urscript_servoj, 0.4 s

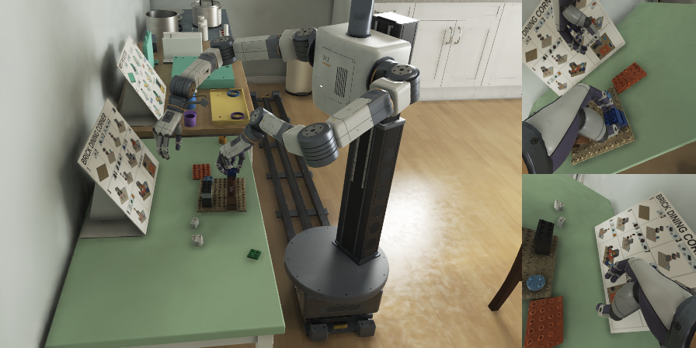R joints 70 56 -80 94 71 -48 13, 615 -251 113, 0 0 -100, 88 48 0, 53, tips 15 13 124, 24 81 125, 6 81 125, -10 40 66, -22 39 59. L joints 74 7 -103 103 33 -71 84, 451 -125 52, 1 -1 -100, -90 44 -1, 26, tips 16 -25 124, 24 -65 126, 7 -66 125, -10 -42 56, -22 -42 51. Torso joints 650. Base. Camera 1144 1085 918, -47 -70 -53, -84 55 3
servoj([1.2227, 0.9695, -1.3926, 1.6397, 1.2343, -0.8372, 0.2240]) # right
rq_move(115) # right
set_thumb([0.015, 0.013, 0.124]) # right
set_index([0.024, 0.081, 0.125]) # right
set_middle([0.006, 0.081, 0.125]) # right
set_ring([-0.010, 0.040, 0.066]) # right
set_little([-0.022, 0.039, 0.059]) # right
servoj([1.2919, 0.1251, -1.8058, 1.7952, 0.5681, -1.2365, 1.4603]) # left
rq_move(186) # left
set_thumb([0.016, -0.025, 0.124]) # left
set_index([0.024, -0.065, 0.126]) # left
set_middle([0.007, -0.066, 0.125]) # left
set_ring([-0.010, -0.042, 0.056]) # left
set_little([-0.022, -0.042, 0.051]) # left
set_torso([0.650])
set_base([0.000, 0.000, 0.0000])

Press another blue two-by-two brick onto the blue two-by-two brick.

servoj([1.2224, 0.9678, -1.3927, 1.6353, 1.2369, -0.8365, 0.2205]) # right
set_index([0.024, 0.080, 0.125]) # right
set_middle([0.007, 0.081, 0.125]) # right
set_little([-0.021, 0.039, 0.059]) # right
servoj([1.2728, 0.1214, -1.8160, 1.7745, 0.5526, -1.2175, 1.4550]) # left
rq_move(225) # left
set_thumb([0.018, -0.050, 0.116]) # left
set_index([0.022, -0.051, 0.122]) # left
set_middle([0.005, -0.056, 0.121]) # left
set_ring([-0.010, -0.043, 0.056]) # left
set_little([-0.021, -0.041, 0.051]) # left
set_base([0.000, 0.000, -0.0001])
